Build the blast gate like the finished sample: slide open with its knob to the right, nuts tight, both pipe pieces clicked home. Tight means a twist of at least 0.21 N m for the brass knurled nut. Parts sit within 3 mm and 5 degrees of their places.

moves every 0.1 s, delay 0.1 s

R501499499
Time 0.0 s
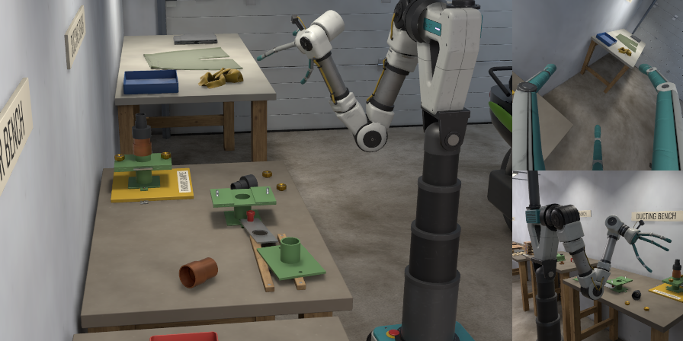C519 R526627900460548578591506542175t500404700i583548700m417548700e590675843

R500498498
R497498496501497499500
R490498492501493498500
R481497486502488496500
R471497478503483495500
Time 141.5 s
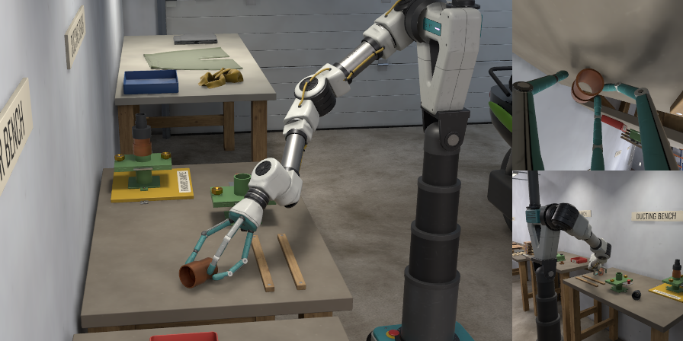C519 R474712678450561438578500437056t500428699i513508699m486508700e544635802

Rt500527500
Rt500524498
Rt500525497i498498500m500497500
Rt500527496i497495499m500493500
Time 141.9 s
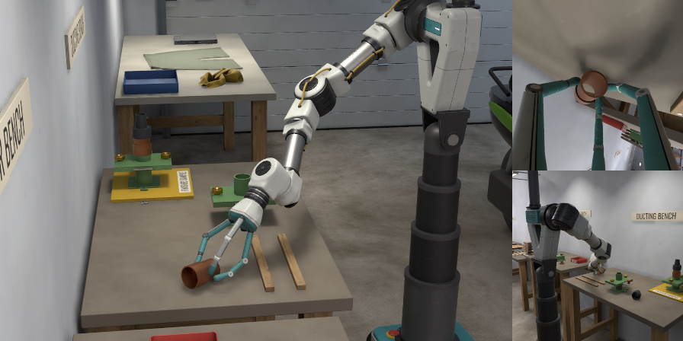C519 R474712679450561438578500437041t500457700i515512700m487512700e544635802

Rt500526495i495489497m500487498
Rt500526494i493482495m501480496
Rt500526495i492476493m504477495
Ri491474492m507475493
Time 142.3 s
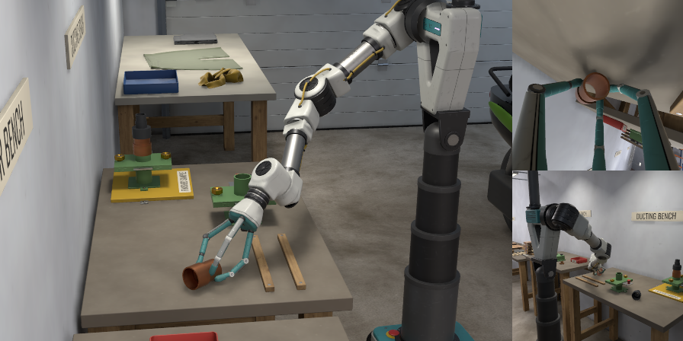C519 R475712678450561438578500437041t500460700i514514700m485514701e544635801

hold
hold
hold
hold
hold
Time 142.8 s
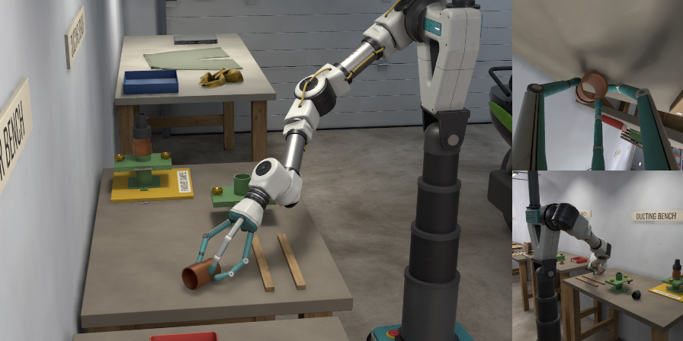C519 R475712678450561438578500437040t500457701i513511699m485511700e544635801

R500499500
R500500500
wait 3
R501487501501500500500
R501473505503499501500e479475511
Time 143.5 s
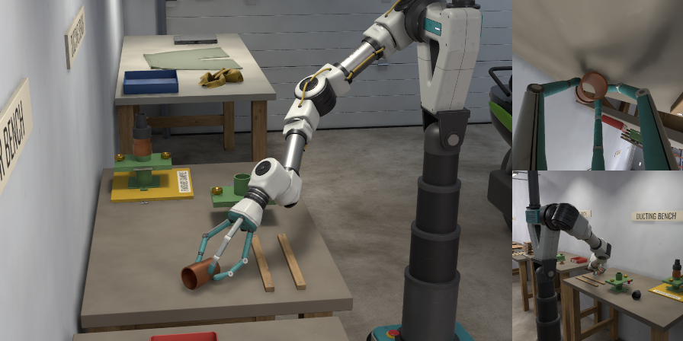C519 R474712679450561438578500437040t500457701i513510699m485511700e544635802

R504460519511497504500
R508455535519493508500
R513457552527490510500
R515462562532487511500
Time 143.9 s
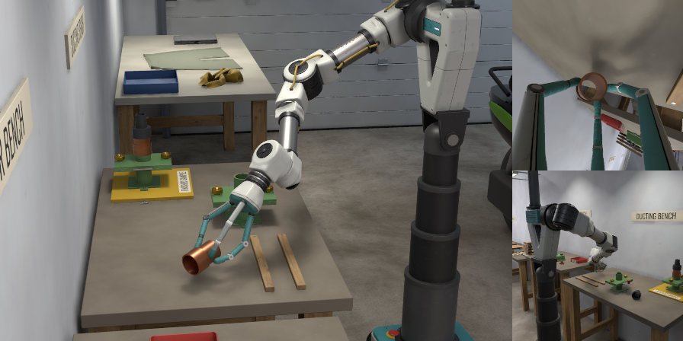C519 R475701685449565444580511441039t500457701i514510699m485509700e536624807

R515464566535486510500
R515466568537485508500
R515467568537484507500
R515467567537483505500i499496500m504497499e492427511
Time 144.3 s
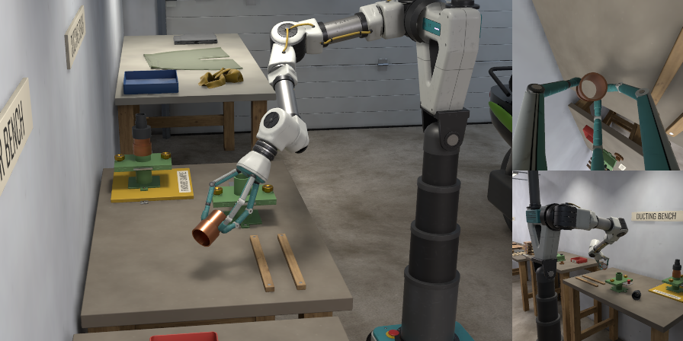C519 R480691706449577462585537462039t500457701i514510699m485509700e525599816

R515467567537482503500i499494500m505496499e497432512
R515466566536481501500i497490500m507492499
R515466565536480499500i493479497m506481497
R514466565536480498500i490473494m508475494e505448511
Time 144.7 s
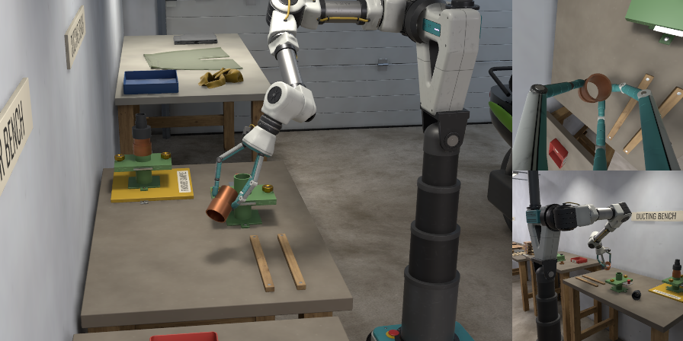C519 R484683729452586484588548496042t500464700i517517702m487518701e523577820

R514466565535480496500i490474494m509474493e505458513
R514467565535480494500
R514468564534479492500
R514468564533479490500
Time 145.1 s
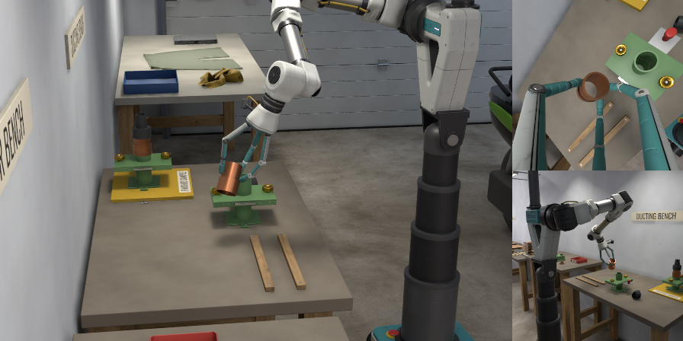C519 R489673751457590507587539531040t500460700i517512702m487513701e525562824

R514468563532480488500
R513471560530481487500
R511482549524485489500
R508494536518489491500e503492501
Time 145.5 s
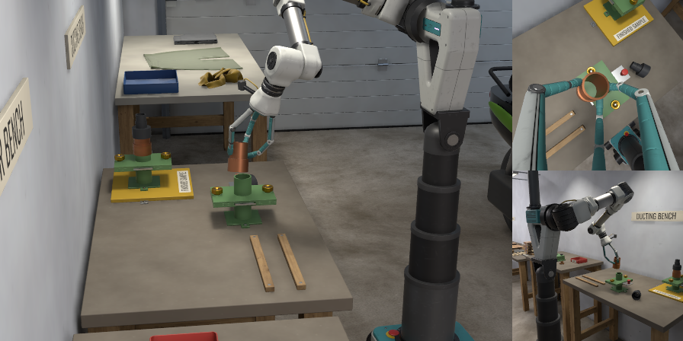C519 R493665772465589528580513559040t500459700i517512702m487513701e528551828

R506504520511493495500e500500497
R504509509
R503510502
R502510500501500500500e495515501
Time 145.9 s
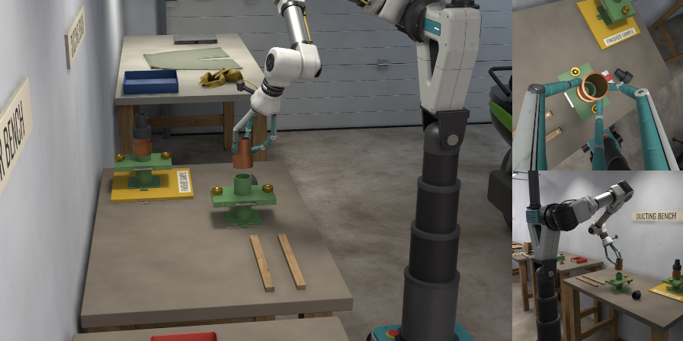C519 R495666780468587537575501566040t500459701i517512702m487512701e528549828

hold
hold
R501499499
hold
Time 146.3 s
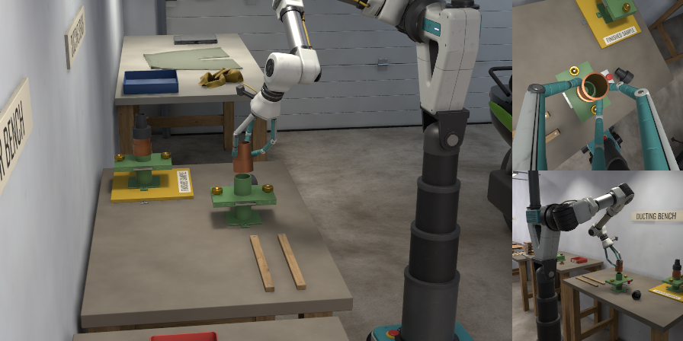C519 R495668780468587537576500566040t500459701i516512702m487512701e527552828

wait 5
R502497498
hold
hold
R503499497504500502500
R503501495508500504500
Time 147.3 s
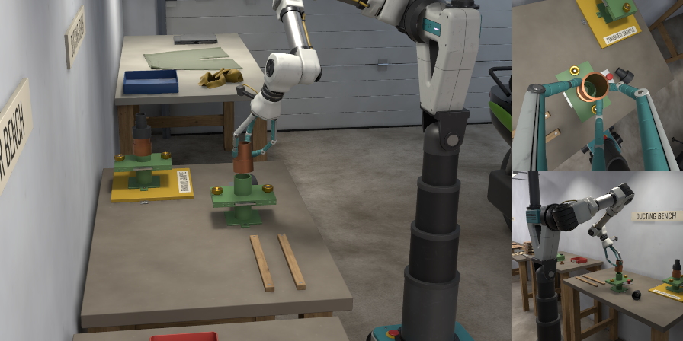C519 R495668780468587537576500566040t500459701i516512702m487512701e527552828

R503503494509500505500
R502503494508500504500
R502503497505500503500e499509488
R502502499e497511498
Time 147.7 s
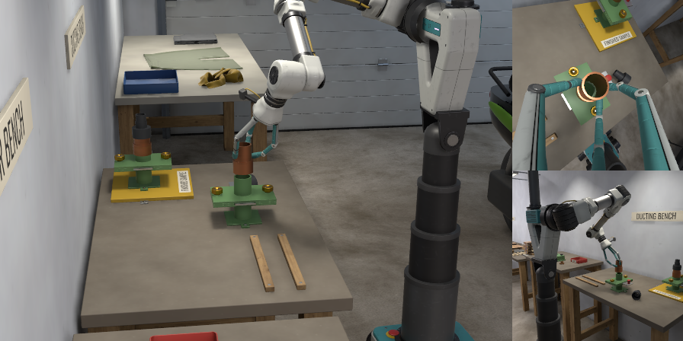C519 R495669779465583544576497565040t500459701i516512702m487512701e527554820

R502501500
hold
hold
hold
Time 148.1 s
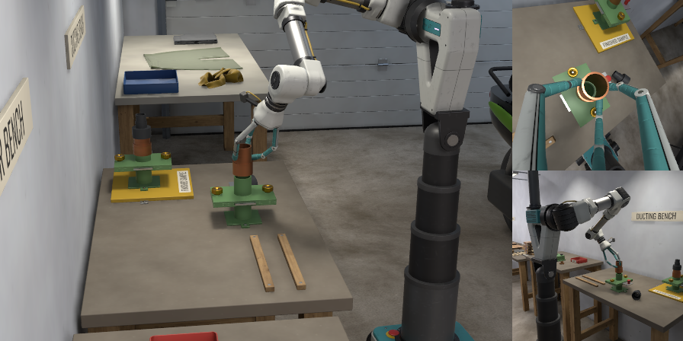C519 R495670779464581546576497565040t500459701i516512702m487512701e527557820

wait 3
R502499499
R501502499
R501504500500501500500
R501505500
R502505499
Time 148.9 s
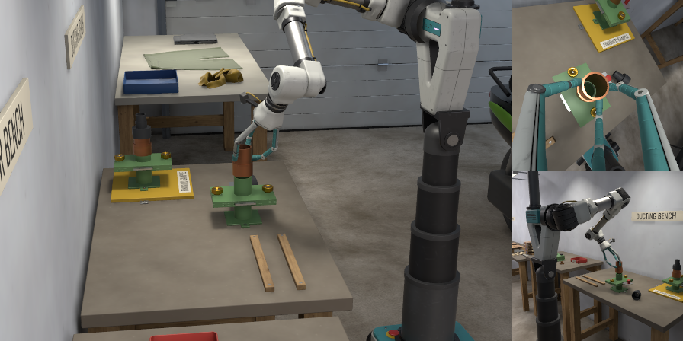C519 R495671779464581546576497565040t500459701i516512702m487512701e527557820

R502505499
R502505499
R501505499
R501504499e496513504
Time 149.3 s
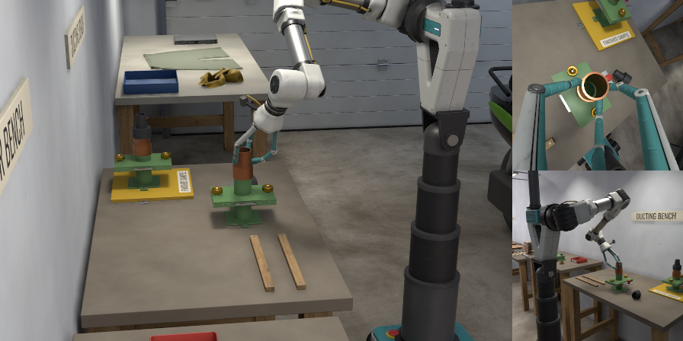C519 R495673779465581546576497565040t500459701i516512702m487512701e526559819

R501502499e497510504
Re497509504
hold
hold
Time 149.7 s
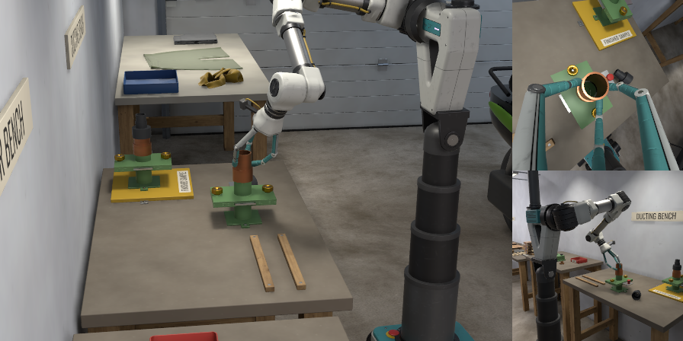C519 R495675779465581546576497565040t500459701i516512702m487512701e525562820

hold
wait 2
R502503499
R502508499
R502512499
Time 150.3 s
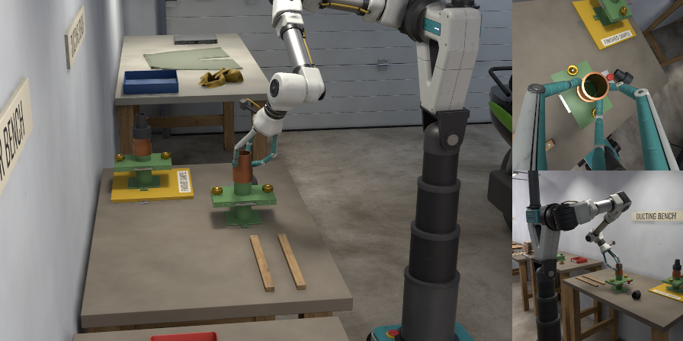C519 R495676779464581546576497565040t500459701i516512702m487512701e525562820

R501513499e497518499
R502513499e496521503
R502512499e496522504
R501510499e497518502
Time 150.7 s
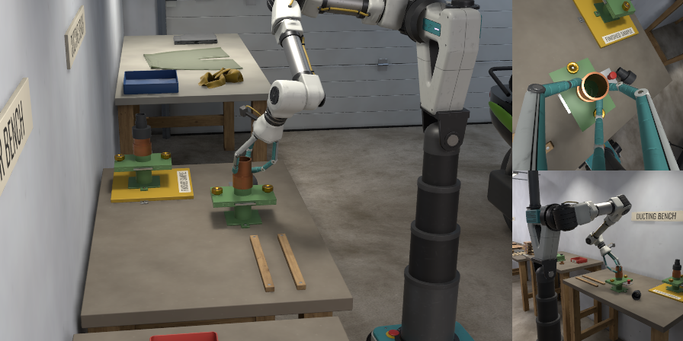C519 R495680779465581546576497565040t500459701i516512702m487512701e524567820

R501513499500500500500e498516500
R501516499e498515500
R501518500i488480494m495492500
R501519500i488480494m491487500
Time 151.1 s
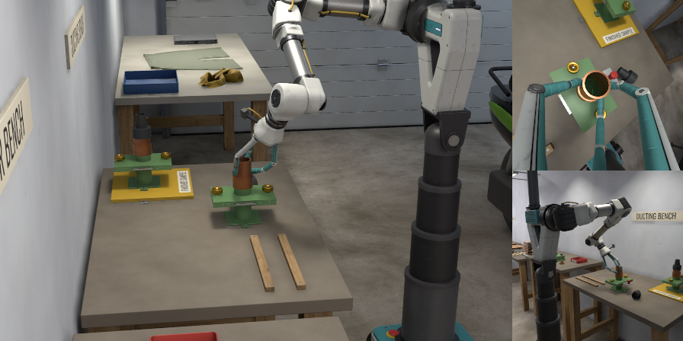C519 R495681779463581546577498564040t500459700i519511702m491513699e524570821

R501520500m488486500
R501520501m487486502
R501518501m485488505
R501511501m487487505
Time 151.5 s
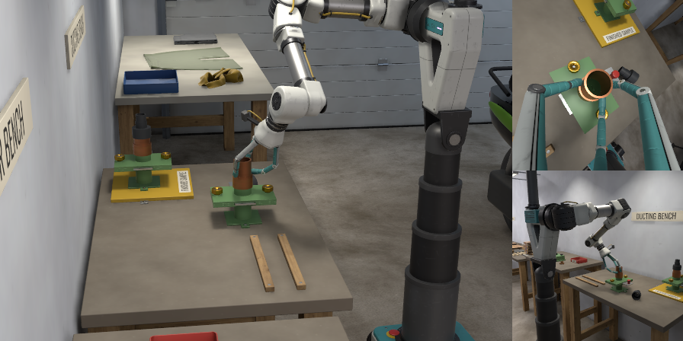C519 R495683779463580547577498564041t500460700i522512703m495515696e524572820

R501504502
R500498502
R501493502
R501493501
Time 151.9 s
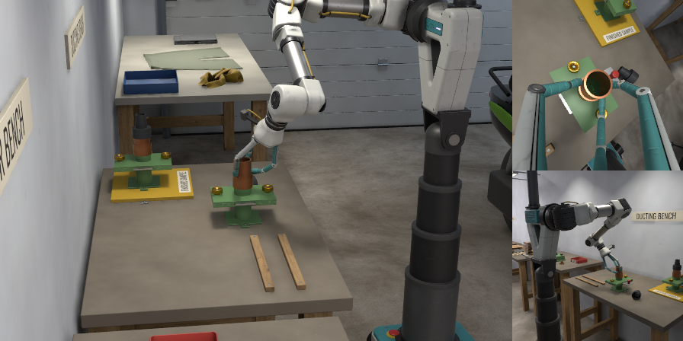C519 R495682779464581546577498564041t500460700i522512703m494514697e524572821

Ri488480494m489488502
Rm487486502
Ri491480494m487486502
Rm486486502
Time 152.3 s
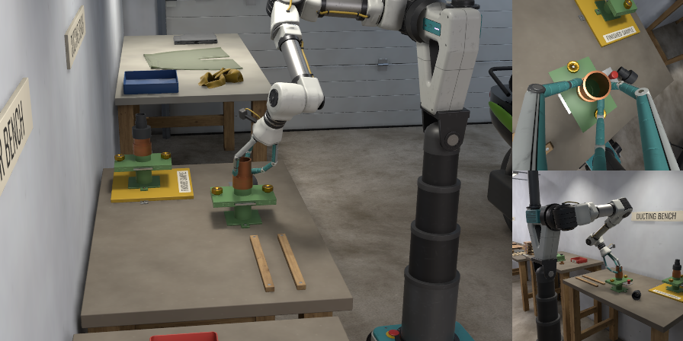C519 R495682779465581546576496565040t500459700i519511703m490513699e524571822

R502497499
Rt500491500i509505500m479499501
Rt500472500i516509500
Rm481500500
R502502498t500472498i508506500m482505500
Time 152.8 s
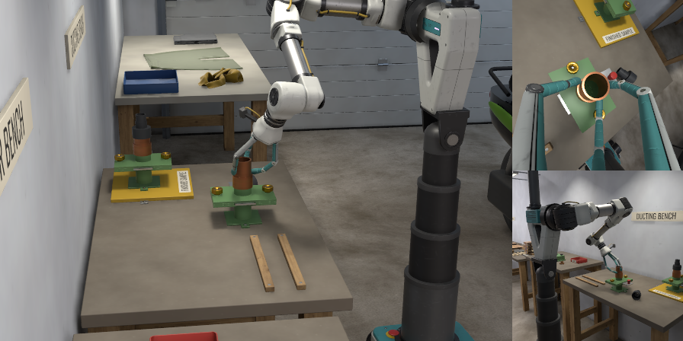C519 R495680779464581546576496565055t500449701i526514703m482513699e524570822

Rt500492498i497499500m484512501
Rt500501499i494497500m483519502
Rt500507501m492515503
Rt500506501i498498499m506497501
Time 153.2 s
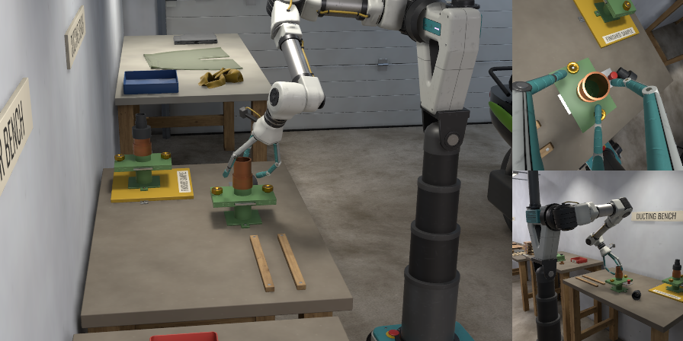C519 R495681779464581546576497565087t500427699i530518703m466524699e524570822

Rt500504501i500499498m510488500
Rt500503500i501500498m509487499
Ri501501498m505493499
hold
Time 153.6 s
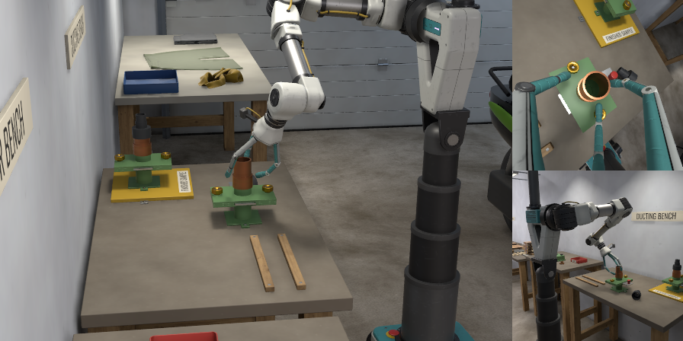C519 R495681779464581546576497565076t500433700i528516701m472520700e524570821

hold
R506488493m500499500
R511476488500501500500
R515460483497507502500
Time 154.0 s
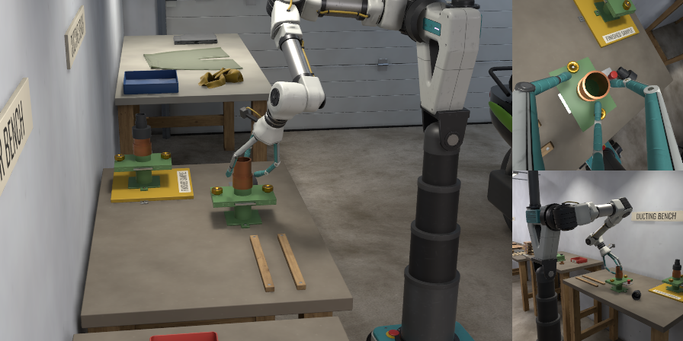C519 R496680778464581546576497565073t500435700i529517700m475515700e524570821

R516452485494515505500e505474498
R509455497489529510500e503476512
R500465513485541513500e501481525
R492474526482551516500e500485535
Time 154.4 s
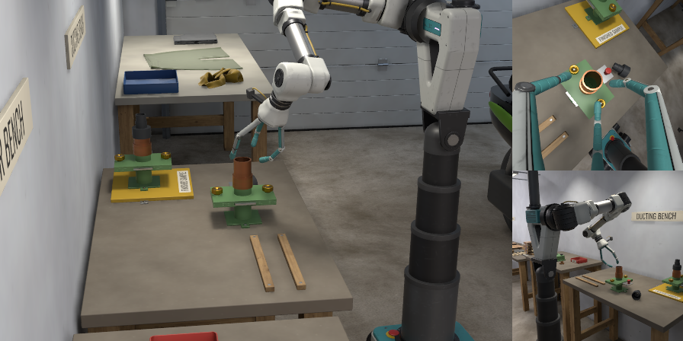C519 R499667775467582546587506549073t500435700i529517700m475515700e525563821

R488478532482555518500
R487480533483557518500
R487480533485558518500
R487481533487559518500
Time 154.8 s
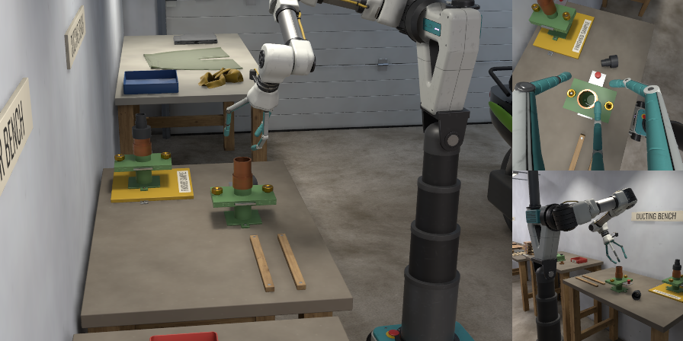C519 R497660785479587545595528490073t500435700i529517700m475515700e525559832

R487482534489559518500e504491533
R487487532490560518500
R488492531492560518500
R488500529494560518500
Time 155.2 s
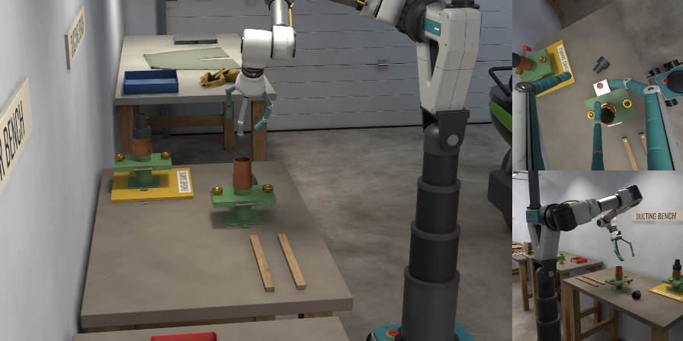C519 R493656795491589544563539433073t500435700i529517700m475515700e526556843

R489507527496560517500e501505517
R490516525498560517500e499510512
R491522524499561517500e498512509
R491528523501561517500e497514505
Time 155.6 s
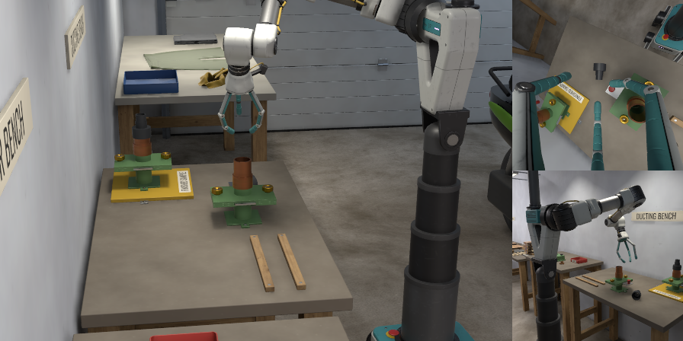C519 R490659804502591542501542409073t500435700i529517700m475515700e527557849

R491530523503561516500
R491531522505561516500
R491531521507560515500
R491532522508560515500
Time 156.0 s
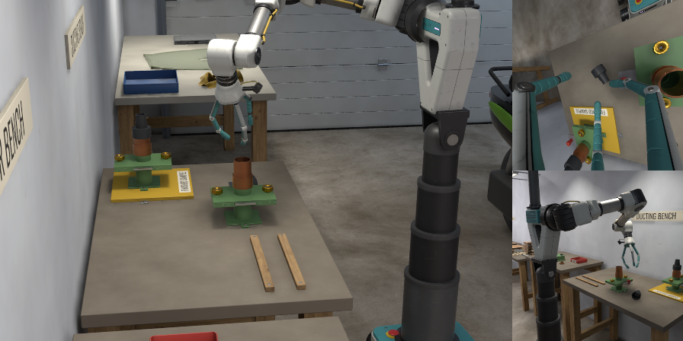C519 R488668811514591539439539431073t500435700i529517700m475515700e526562851

R491532522510560515500e495530501
R491532523512560514500e495532499
R491532522514560514500
R491532522516559513500
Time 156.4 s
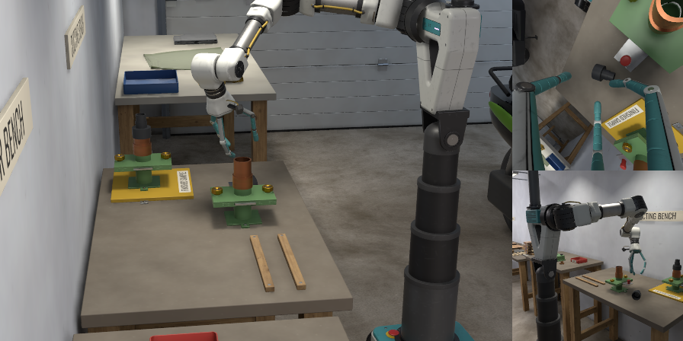C519 R486677817524590537408533480073t500435700i529517700m475515700e524570851

R492532522517559513500
R492531522519557512500e498540492
R492529521519554511500e498540489
R494525517517546509500e499535488
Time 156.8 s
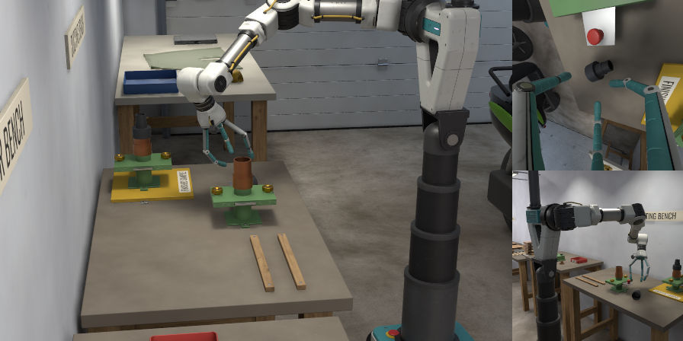C519 R483689825537587533416516552073t500435700i529517700m475515700e523580849

R496519513514536507500e499524485
R498511508509522505500e499515489
Re499509493
hold
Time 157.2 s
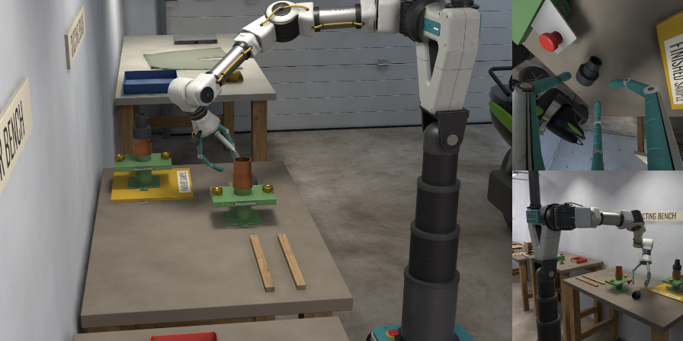C519 R482695829543585531440502580073t500435700i529517700m475515700e523588845

hold
hold
R502498499500500500500
Rt500485500i490494500m510494500
Ri486492500m514492500
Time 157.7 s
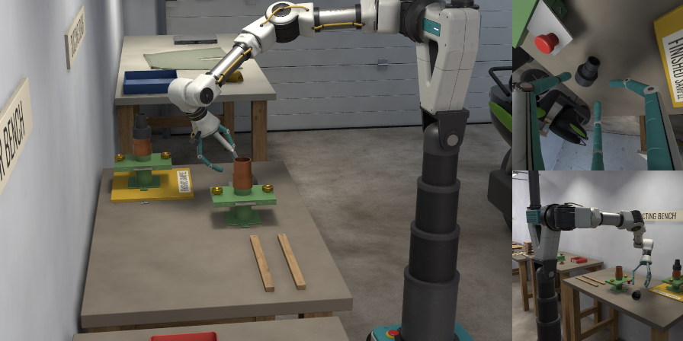C519 R481695830543585530443500582073t500434700i529517700m475515700e523589845

Ri486492500
Ri491494500
hold
hold
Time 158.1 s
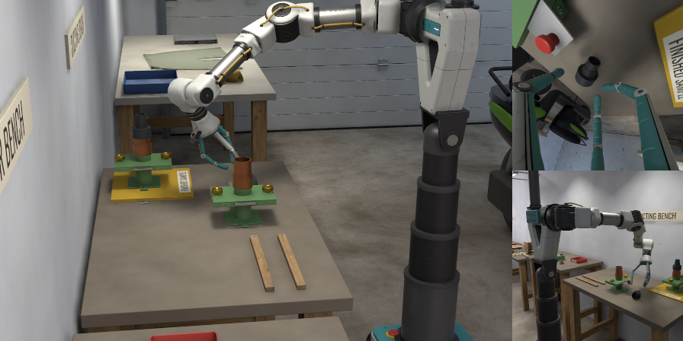C519 R482695830543585530443500582059t500420700i513507700m488507700e523589845

hold
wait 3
R506508503
R511517507
R516526512
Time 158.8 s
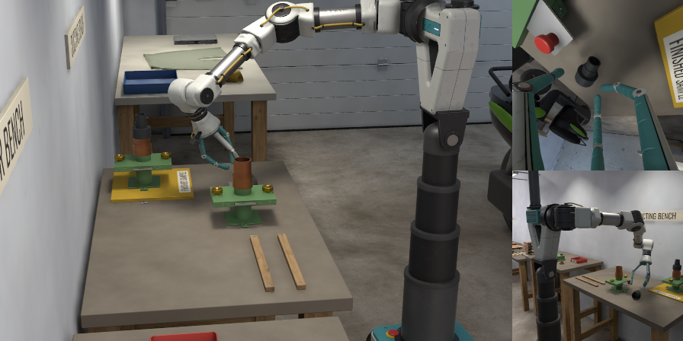C519 R482696830543585530443500582058t500420700i512506700m489507699e523589845

R518530513
R518530513501501500500e505523515
R517528510
R515522505
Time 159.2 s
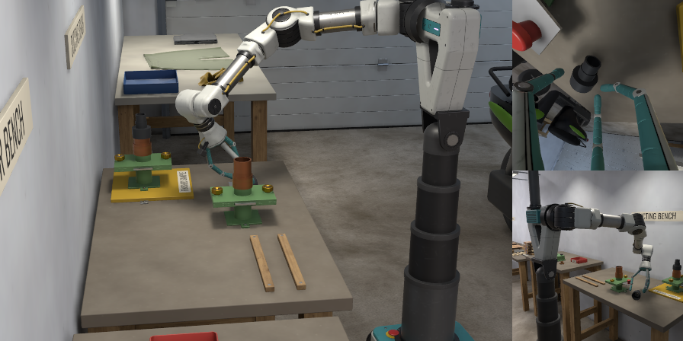C519 R487706834543585531443500582058t500420700i512506700m489507699e524593849

R513515501
R510508498
hold
R503500498
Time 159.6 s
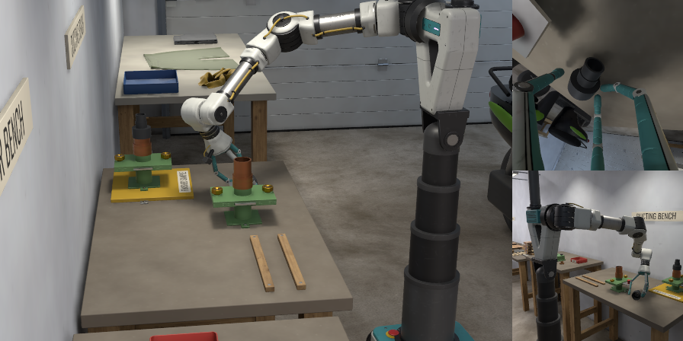C519 R491711835544585531443499582058t500420700i512506700m489507699e525597852

hold
hold
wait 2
Rt500519501
Rt500528503
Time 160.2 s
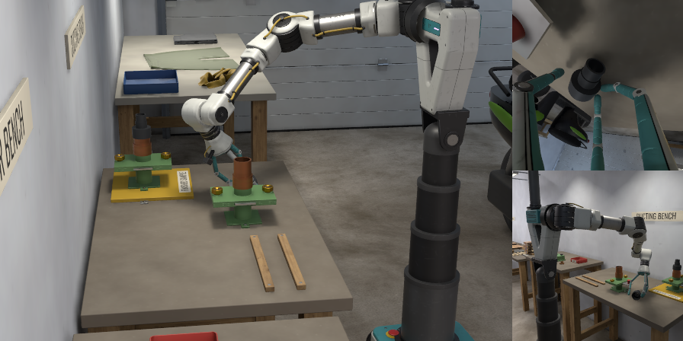C519 R491711834544585531443499582058t500420700i512506700m489507699e525597852

Rt500528502
Rt500528499
Rt500527498i500498499m500497500
Rt500527497i499494498m500492499
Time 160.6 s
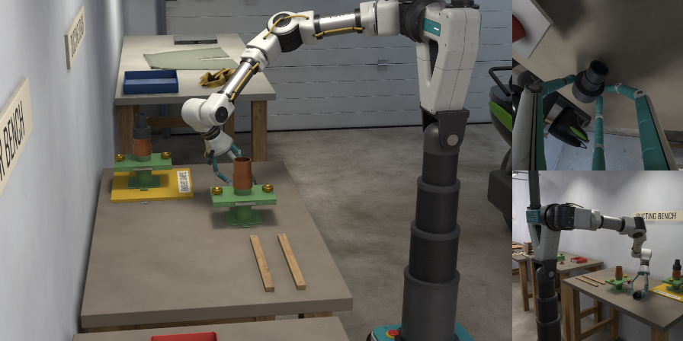C519 R491711834544585531443499582044t500446702i512510700m488511700e525597852

Rt500527497i498487497m501484498
Rt500527496i497480495m502478495
Ri496477494m506476494
Ri493475493m509474492
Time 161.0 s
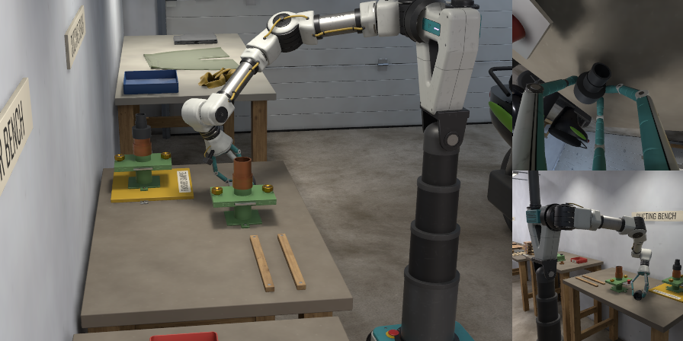C519 R491711834544585531443499582044t500450702i512512700m488513700e525597852

hold
hold
hold
R501485499499500500500
R501471496496499500500
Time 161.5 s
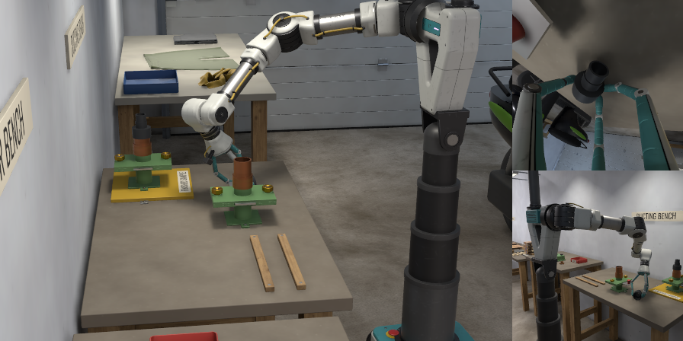C519 R491711834544585531443499582043t500447701i512509699m489510699e525597852

R501458488488496501500
R502452480478493502500
R501451472469490504500e513469551
R501453468464489505500e517474553
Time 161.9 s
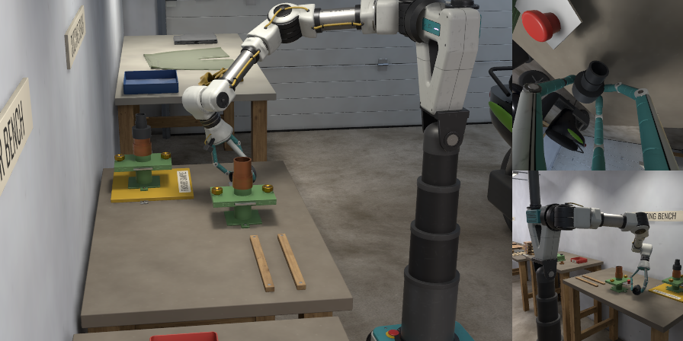C519 R491702831542588524440507580043t500447701i512509699m489510699e526590860

R501456466463487507500
R501458465463487509500
R501459465463487512500
R501460465463487514500
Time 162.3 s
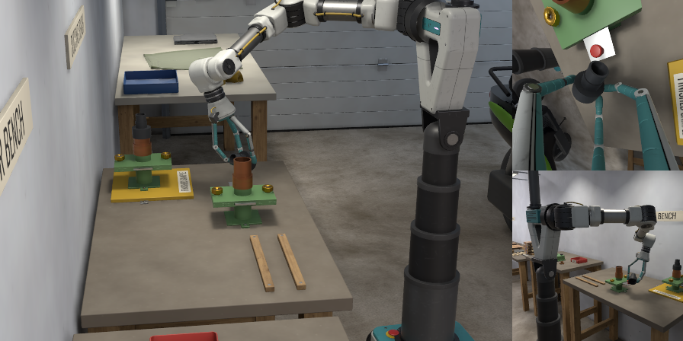C519 R490690821535594497431528566043t500447701i512509699m489510699e532583876

R501460465464487516500
R502461465465488518500
R502461465466488520500
R502462464467489522500
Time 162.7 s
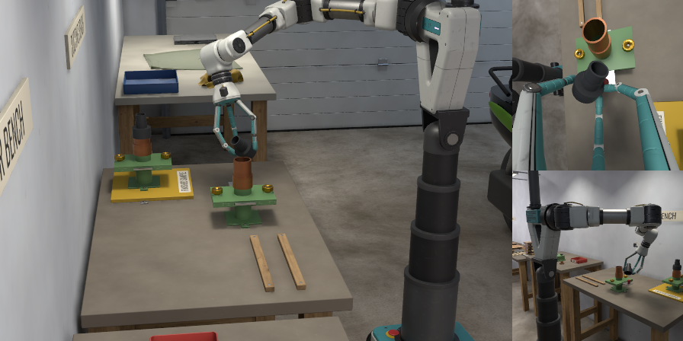C519 R489676806522589461416538539042t500447701i512509699m489510699e540583891

R502463464468490523500e526512530
R502466463469491525500e524512526
R502473461470493526500
R501482461473494525500
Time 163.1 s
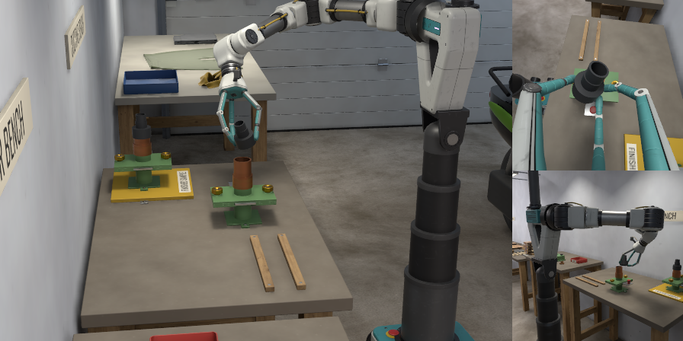C519 R488665795509577437406527519042t500447701i512509699m489510699e549586901

R501497467479496521500
R501509475485498515500
R501515485
R502515492496500504500
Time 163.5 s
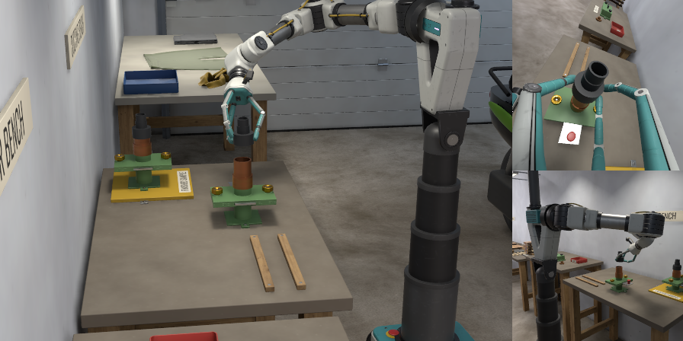C519 R487660781496556417400504508042t500447701i512509699m489510699e552593903

R502512496498500502500
R502511498
hold
hold
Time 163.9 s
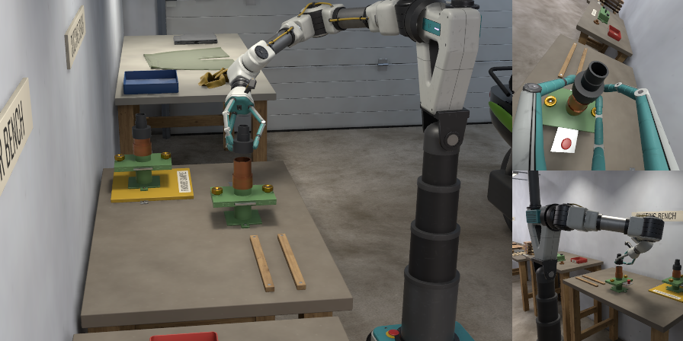C519 R487664779494553415400500508042t500447701i512509699m489510699e552596903

hold
hold
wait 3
R501500499501500500500
R501502498502500499500
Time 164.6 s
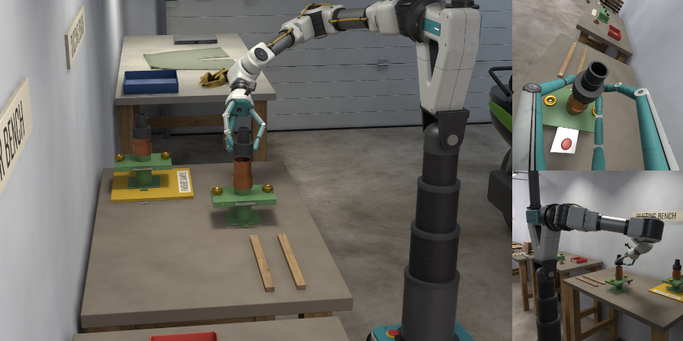C519 R487666779494553415400500508042t500447701i512509699m489510699e552597903

R501504498
R501505497503500498500
R501506498503500498500
R500506498503500498500
